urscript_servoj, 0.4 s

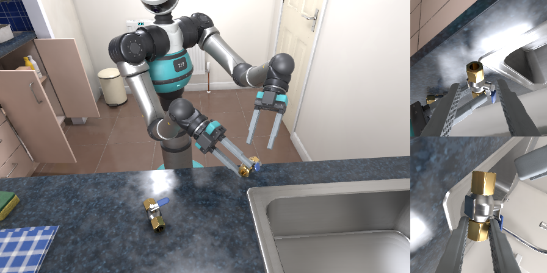R joints 19 0 13 119 13 -75 56, 542 -230 74, 91 5 -41, 37 37 85, 26. L joints 60 -4 -29 70 -125 84 141, 532 -141 98, 21 -70 -68, 98 20 10, 48. Torso joints 221. Camera 774 -629 523, -53 59 -61, 75 66 -2
servoj([0.3363, 0.0045, 0.2251, 2.0842, 0.2220, -1.3039, 0.9737]) # right
rq_move(173) # right
servoj([1.0404, -0.0685, -0.5148, 1.2206, -2.1839, 1.4646, 2.4621]) # left
rq_move(102) # left
set_torso([0.221])

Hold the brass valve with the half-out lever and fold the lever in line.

servoj([0.3366, 0.0033, 0.2262, 2.0864, 0.2220, -1.3048, 0.9758]) # right
rq_move(255) # right
servoj([1.0413, -0.0855, -0.5303, 1.1766, -2.1969, 1.4487, 2.4633]) # left
